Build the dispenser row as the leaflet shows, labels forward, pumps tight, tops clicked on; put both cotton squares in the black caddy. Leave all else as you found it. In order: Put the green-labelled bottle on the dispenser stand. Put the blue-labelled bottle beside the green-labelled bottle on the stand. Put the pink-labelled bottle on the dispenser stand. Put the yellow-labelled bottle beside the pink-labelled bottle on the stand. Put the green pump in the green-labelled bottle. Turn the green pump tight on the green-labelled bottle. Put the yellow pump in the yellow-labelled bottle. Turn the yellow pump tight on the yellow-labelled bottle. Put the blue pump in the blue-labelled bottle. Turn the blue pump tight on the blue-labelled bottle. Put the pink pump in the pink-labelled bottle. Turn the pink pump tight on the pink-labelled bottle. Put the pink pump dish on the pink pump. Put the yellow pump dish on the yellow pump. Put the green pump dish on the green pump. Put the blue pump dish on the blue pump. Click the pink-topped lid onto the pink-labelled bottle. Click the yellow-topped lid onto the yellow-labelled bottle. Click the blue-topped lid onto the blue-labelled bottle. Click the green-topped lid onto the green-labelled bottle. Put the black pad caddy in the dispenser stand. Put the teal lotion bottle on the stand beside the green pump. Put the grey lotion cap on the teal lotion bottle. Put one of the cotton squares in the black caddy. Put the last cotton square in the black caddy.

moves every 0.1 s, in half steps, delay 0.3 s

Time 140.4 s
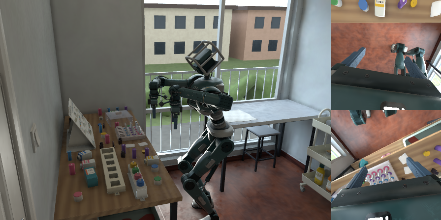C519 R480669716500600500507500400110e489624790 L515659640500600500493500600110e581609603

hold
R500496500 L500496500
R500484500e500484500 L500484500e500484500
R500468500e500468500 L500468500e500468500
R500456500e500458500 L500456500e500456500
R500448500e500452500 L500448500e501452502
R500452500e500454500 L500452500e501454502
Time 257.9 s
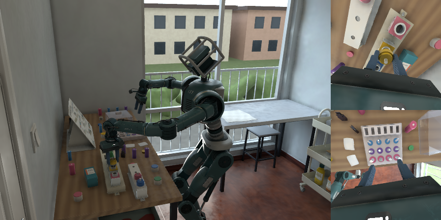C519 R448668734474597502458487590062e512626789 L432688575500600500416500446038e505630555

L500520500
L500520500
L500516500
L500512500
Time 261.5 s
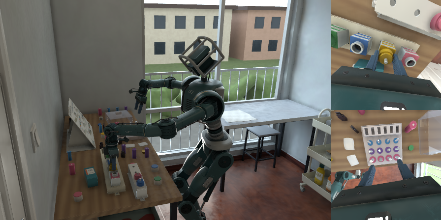C519 R448668734474597502458487590062e512626789 L431695575499600500535500406038e504629556

hold
hold
L498498501500500500500
L498498501500496500500
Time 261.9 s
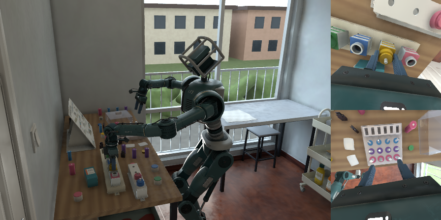C519 R448668734474597502458487590062e512626789 L431695575500600500533500406039e504629556

L500496500500474500500
L500494500500446500500
L500496500500420500500
L500500500499402498500e498494501
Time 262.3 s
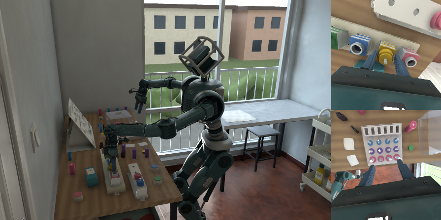C519 R448668734474597502458487590062e512626789 L431695575500600500535500406048e504629556

L502500499499394498500
L500498500500390500500
L500500500500392500500
L500500500500394500500
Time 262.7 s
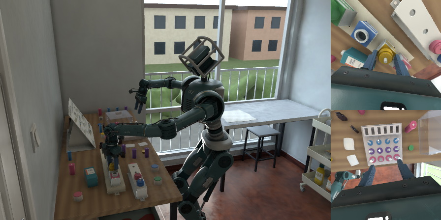C519 R448668734474597502458487590062e512626789 L432694575500600500579500438048e504629556

L501502502499392498500
L500500500501392497500e501498502
L498500501500392500500
L499500498500392500500
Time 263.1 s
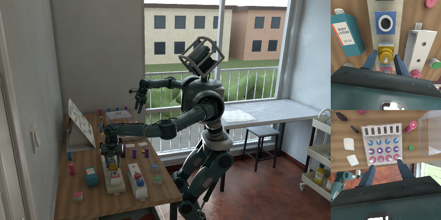C519 R448668734474597502458487590062e512626789 L431694575499600500599501515048e504630556

L502500499500392500500
L500500500499392498500e498496501
L501500502500392500500
L500500500500394500500
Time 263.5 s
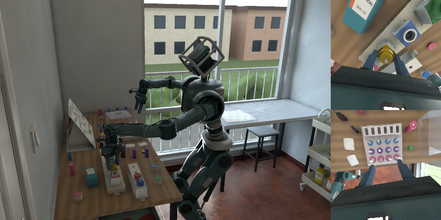C519 R448668734474597502458487590062e512626789 L431694575500600500557500582048e504630556

L499500498502392499500
L498500501502392499500
L501500502499394498500e498498501
L502502499499392498500
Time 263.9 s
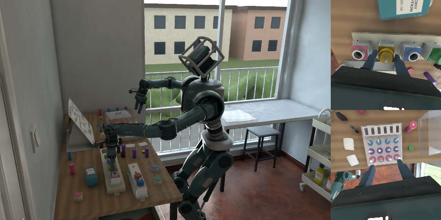C519 R448668734474597502458487590062e512626789 L432694575500600500480500598048e504631556

L500500500500392500500
L500500500500392500500
L500500500500392500500
L500500500500396500500e502500499
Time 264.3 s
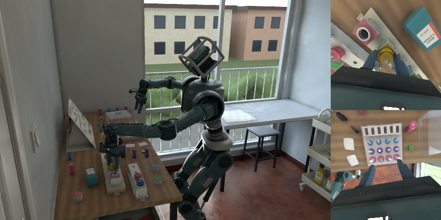C519 R448668734474597502458487590062e512626789 L432694575500600500416500554048e504631556

L500500500499408498500
L500500500499430498500
L500500500500462500500
hold
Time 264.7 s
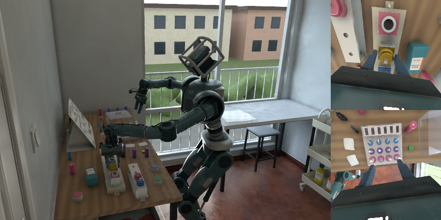C519 R448668734474597502458487590062e512626789 L432694575500600500403500477048e504632556

hold
L500500500500500500500
hold
L500500500500500500475
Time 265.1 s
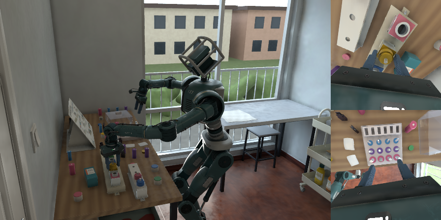C519 R448668734474597502458487590062e512626789 L431694575500600500416500446048e504633556

hold
hold
hold
L500500500500504500500
L500500500500528500500
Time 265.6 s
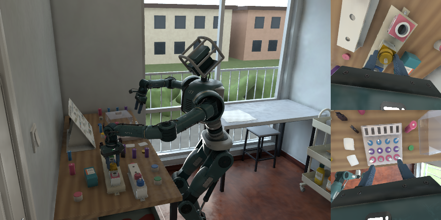C519 R448668734474597502458487590062e512626789 L431694575500600500416500446043e504633556

L500502500500554500500
L500502500500580500500e502492499
L500502500500600500500
L500502500500606500500
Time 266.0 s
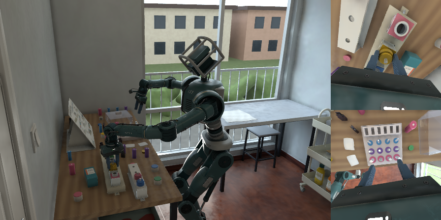C519 R448668734474597502458487590062e512626789 L431694575500600500412500453038e504633556

L500502500500606500500
L501502502501606502500
L503502501501606502500e500494496
L502502499502608499500
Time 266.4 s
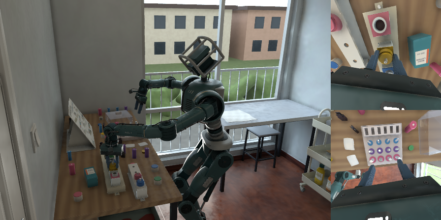C519 R448668734474597502458487590062e512626789 L431694575500600500402500520038e504632556

L500502500502608499500
L501502502500608500500
L503502501500608500500e500496500
L503502501500608500500
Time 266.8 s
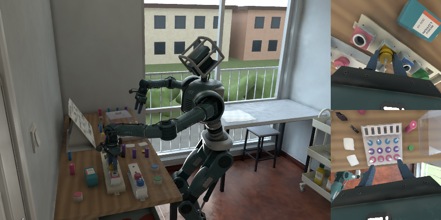C519 R448668734474597502458487590062e512626789 L431694575499600500447500585038e504631556

L502502499499608498500
L502502499499608498500
L502502499500608500500e497494499
L502502499500608500500
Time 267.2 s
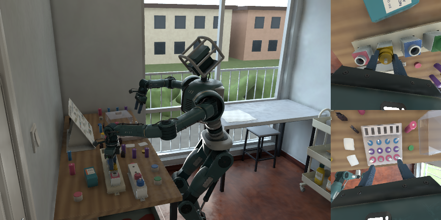C519 R448668734474597502458487590062e512626789 L431694575499600500525500597038e504631556

L502502499500608500500
L500502500499606498500
L500502500499608498500e499494503
L502502499500608500500
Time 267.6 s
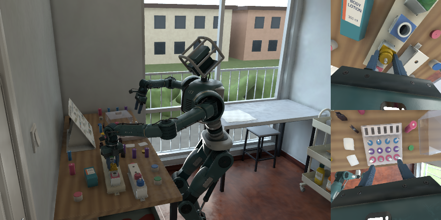C519 R448668734474597502458487590062e512626789 L431695575499600500587501549038e504630556

L502502499500608500500
L501502497500608500500
L501502497500606500500
L502502499500592500500e500496500
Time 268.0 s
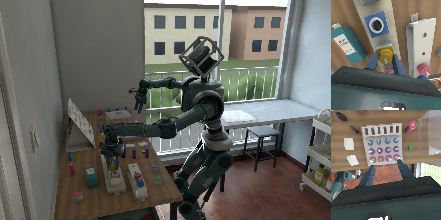C519 R448668734474597502458487590062e512626789 L431695575500600500596500471038e504629556

L500502500499576498500
L500502500500546500500
hold
hold
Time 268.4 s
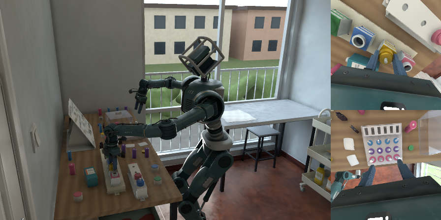C519 R448668734474597502458487590062e512626789 L432695575500600501552501415038e504630556

L500500500500504500510
hold
L500500500
L500500500
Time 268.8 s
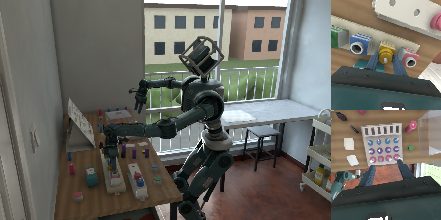C519 R448668734474597502458487590062e512626789 L431695575500600500535501406038e504629556

hold
hold
L500490500
L500476500
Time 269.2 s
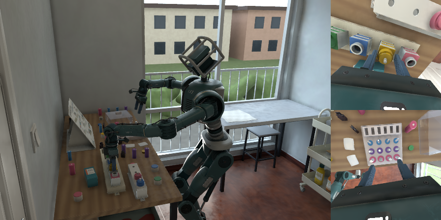C519 R448668734474597502458487590062e512626789 L432695575500600500534500406048e504629556

L500460500500498500500
L500448500500492500510
L505444497500476500500
L514448489499456498500e515472483
L535462473499432498500e533480467
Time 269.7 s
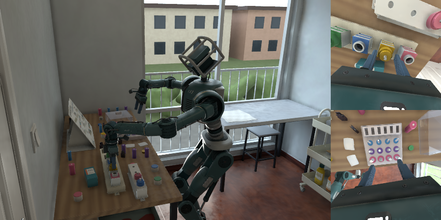C519 R448668734474597502458487590062e512626789 L432690575500600500534500406048e504628555

L552478459500412500500e548488452
L565492446500404500500
L570498443501402497500
L569500445501406497500
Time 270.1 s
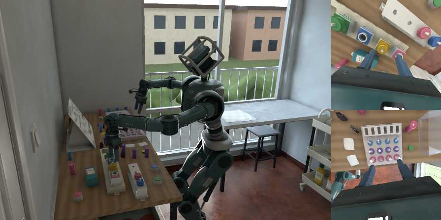C519 R448668734474597502458487590062e512626789 L435679572500600500562500422058e508623551

L568504447499408498500
L564506449500410500500e566496466
L561512451500412500500e567492471
L559522452502412499500
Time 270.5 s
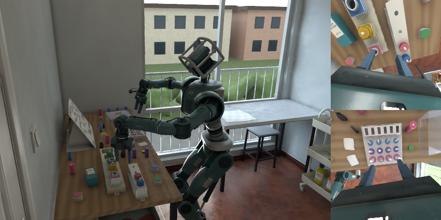C519 R448668734474597502458487590062e511627789 L450678560500600500598500482058e523622540

L554526455502416499500
L544522465499436498500
L529514479499460498500
L514508489500480500500
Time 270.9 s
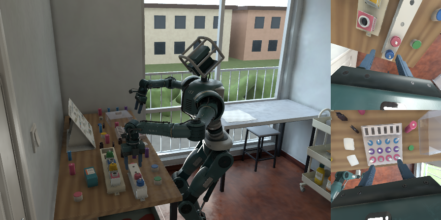C519 R448668734474597502458487590062e512626789 L464681549499600500588501547058e537622533

hold
hold
L500500500
hold
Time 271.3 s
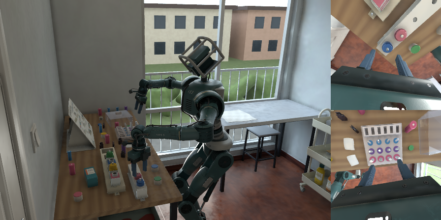C519 R448668734474597502458487590062e512626789 L471685544500600500566500575058e545622531

hold
L499508503
L500516504
L500528504
L502538506499498498500
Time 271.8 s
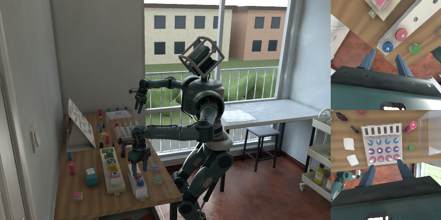C519 R448668734474597502458487590062e512626789 L471685544499600500566500575058e545622531

L500544507
L500542504
L500538500
L500532500
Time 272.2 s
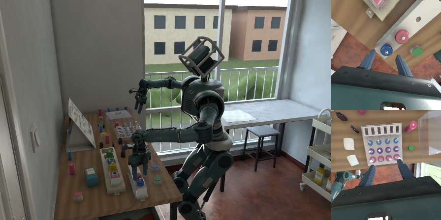C519 R448668734474597502458487590062e512626789 L471691545500600500566500575058e544623532

L500524500
L500514500
L500506500
hold
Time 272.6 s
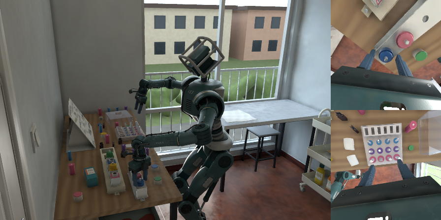C519 R448668734474597502458487590062e512626789 L471700545500600500566500575058e543626532

hold
L500500500500500500465
hold
hold
hold
